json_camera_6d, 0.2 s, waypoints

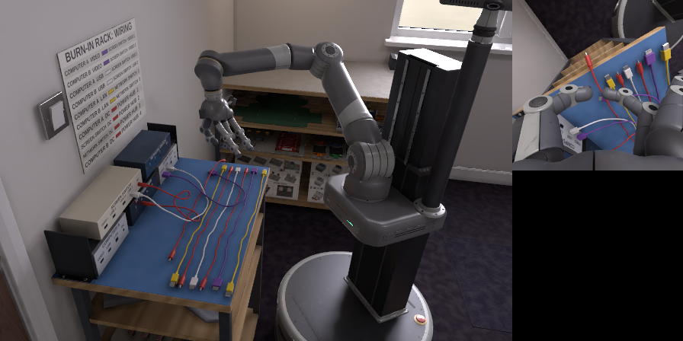R -130 -86 1437, 6 89 46, 74 26 -62, 14, tips 0 -20 158, 30 124 158, 0 17 160, -30 124 157. Base. Camera 756, 3 -85 -52
{"arm": {"position": [-0.130, -0.086, 1.437], "rotation": [0.666, -0.377, 0.643, 0.743, 0.264, -0.615], "gripper": 0.014, "thumb": [0.000, -0.020, 0.158], "index": [0.030, 0.124, 0.158], "middle": [0.000, 0.017, 0.160], "ring": [-0.030, 0.124, 0.157]}, "base": [0.000, 0.000, 0.000]}

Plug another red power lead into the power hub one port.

{"arm": {"position": [-0.129, -0.091, 1.440], "rotation": [0.890, -0.217, 0.401, 0.455, 0.390, -0.800], "gripper": 0.015, "thumb": [0.000, -0.020, 0.158], "index": [0.030, 0.125, 0.158], "middle": [0.000, 0.017, 0.160], "ring": [-0.030, 0.124, 0.157]}, "base": [0.000, 0.000, 0.000]}
